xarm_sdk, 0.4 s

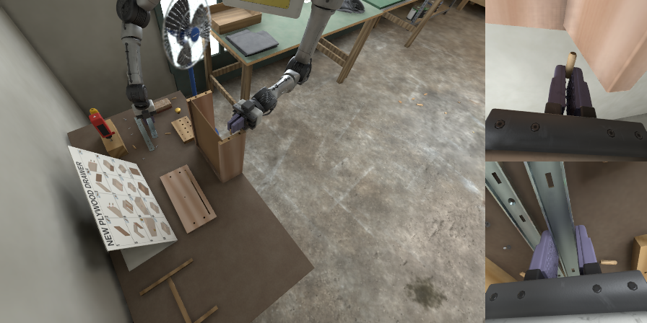R 367 -463 822, 0 0 -100, -66 75 0, 25. L 529 30 1129, 90 -43 1, 43 90 0, 6. Base. Camera 1007 170 1700, -52 -10 -85, -27 96 5
right.set_servo_cartesian([366.6, -462.9, 822.0, -179.9, 0.2, -138.5])
right.set_gripper_position(223)
left.set_servo_cartesian([529.5, 30.2, 1128.7, 27.3, 89.6, 2.0])
left.set_gripper_position(58)
base.move(0.0, 0.0, 0.0)

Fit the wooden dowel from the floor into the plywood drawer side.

right.set_servo_cartesian([367.0, -462.9, 822.1, -179.9, 0.2, -138.4])
right.set_gripper_position(7)
left.set_servo_cartesian([540.3, 25.0, 1122.7, 27.3, 89.6, 1.9])
left.set_gripper_position(2)
